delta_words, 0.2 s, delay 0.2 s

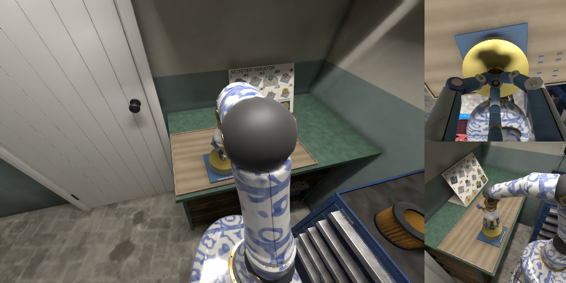R 49 541 444, 0 100 0, 91 0 -42, 17, tips 0 -16 146, 15 8 146, -15 8 146. Base. Head -8 47. Camera 645, 0 73 69, 100 0 0

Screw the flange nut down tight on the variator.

R right 0 cw 13 open 4t500497500i501501500m498502500 B500500500 E500500
